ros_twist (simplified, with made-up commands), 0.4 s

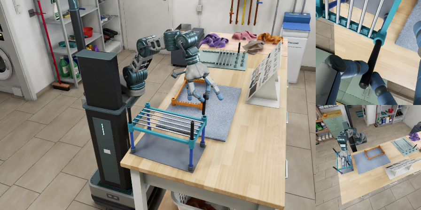R -286 -614 1163, -19 -38 -91, 87 -49 2, 7, tips 0 -13 156, 97 0 155, 0 12 157, -97 0 156. Base. Camera -1325 -820 1812, 77 32 -55, 36 -93 -4

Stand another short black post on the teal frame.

twist: {linear: {x: -0.004, y: -0.008, z: -0.063}, angular: {x: 0.00, y: -0.01, z: 0.01}}
gripper: {position: 0.000}
thumb: {thumb_x: 0.000, thumb_y: 0.000, thumb_z: 0.000}
index: {index_x: 0.000, index_y: 0.000, index_z: 0.000}
middle: {middle_x: 0.000, middle_y: 0.000, middle_z: 0.000}
ring: {ring_x: 0.000, ring_y: 0.000, ring_z: 0.000}
cmd_vel: {linear: {x: 0.000, y: 0.000}, angular: {z: 0.000}}
